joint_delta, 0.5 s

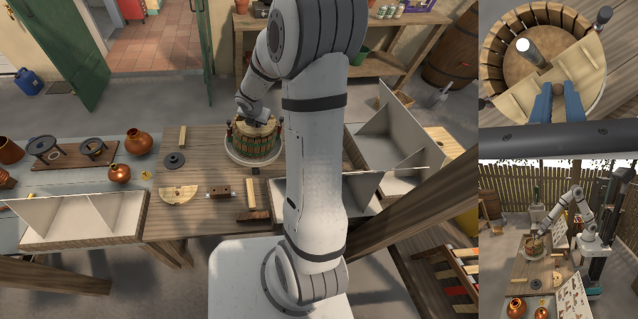R joints -9 26 117 -48 23 -99, 605 22 241, 39 -23 -89, -50 -86 0, 14. Torso joints 556. Base. Head -5 53. Camera -2 144 819, 60 -5 -80, -8 -100 0

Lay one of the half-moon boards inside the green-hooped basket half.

R501535487459485543486 B500500500 E499500
